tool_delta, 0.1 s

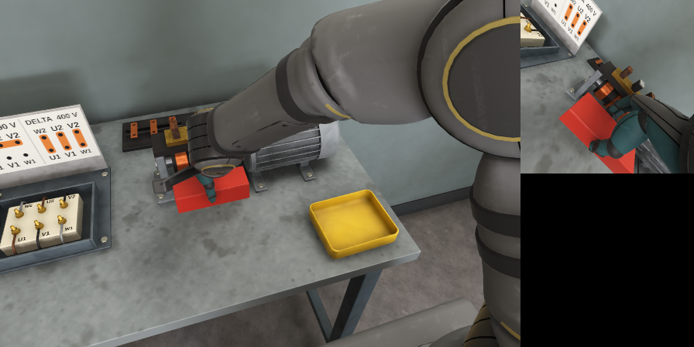R -94 468 421, 2 100 0, -28 1 96, 39, tips 13 14 105, 19 65 105, 5 65 105. Base. Camera 1356, -1 72 69, 100 1 0

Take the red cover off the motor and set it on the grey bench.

R501499540500500500485t503537487i499480495m499480494 B500500500
